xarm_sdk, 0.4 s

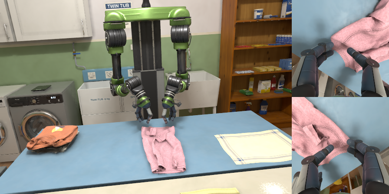R 374 -79 934, 0 -1 -100, -69 -72 1, 33, tips 0 -26 146, 12 24 147, -12 24 146. L 373 72 920, 0 0 -100, 70 -71 0, 33, tips 0 26 146, 12 -25 147, -12 -24 147. Base. Camera 1541 -138 1458, -95 6 -31, 8 99 -6
right.set_servo_cartesian([374.4, -79.1, 933.8, 179.6, -0.3, -44.0])
right.set_gripper_position(220)
right.move_thumb(0.0, -25.5, 145.6)
right.move_index(11.5, 24.1, 146.8)
right.move_middle(-11.5, 24.2, 146.5)
left.set_servo_cartesian([372.7, 71.6, 920.1, -179.9, 0.0, 44.4])
left.set_gripper_position(224)
left.move_thumb(0.0, 25.7, 145.8)
left.move_index(11.5, -24.7, 147.0)
left.move_middle(-11.5, -24.4, 147.1)
base.move(0.0, 0.0, 0.0)

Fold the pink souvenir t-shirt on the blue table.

right.set_servo_cartesian([350.7, -68.5, 911.0, 180.0, -0.1, -47.1])
right.move_thumb(0.0, -25.6, 145.5)
right.move_index(11.5, 24.2, 146.7)
right.move_middle(-11.5, 24.3, 146.4)
left.set_servo_cartesian([371.2, 66.8, 909.7, -179.7, 0.1, 47.9])
left.set_gripper_position(222)
left.move_index(11.5, -24.6, 147.1)
left.move_middle(-11.5, -24.3, 147.1)
base.move(-0.1, 0.0, 0.0)
